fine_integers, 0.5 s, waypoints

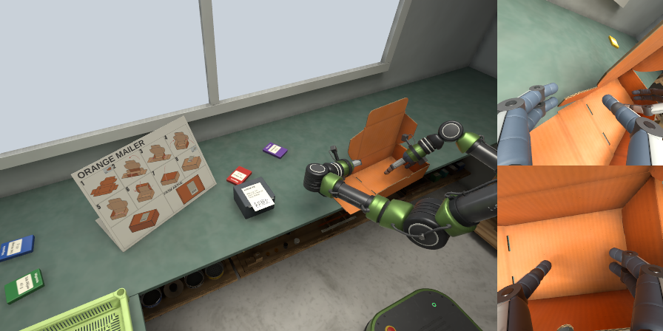R 543 -28 849, 35 2 -94, 3 -100 -1, 86, tips 0 -52 146, 12 50 147, -12 51 146. L 614 199 896, 51 -67 -54, -51 -74 44, 65, tips 0 42 145, 12 -40 147, -12 -41 146. Base. Camera 7 896 1685, 66 -31 -68, -43 -90 0
54287,-2809,84946,-30717,-446,-5544,8573,0,-5224,14596,1151,5047,14681,-1152,5070,14646,61411,19945,89600,22626,-4257,9426,6522,0,4181,14529,1151,-4049,14669,-1152,-4053,14643,0,0,0

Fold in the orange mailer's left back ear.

55288,-3905,80927,-31055,-1310,-6866,8579,0,-5247,14594,1151,5084,14679,-1151,5040,14712,62808,18340,86673,22491,-4136,9500,6564,0,4206,14530,1152,-4055,14621,-1152,-4086,14645,-1,5,0
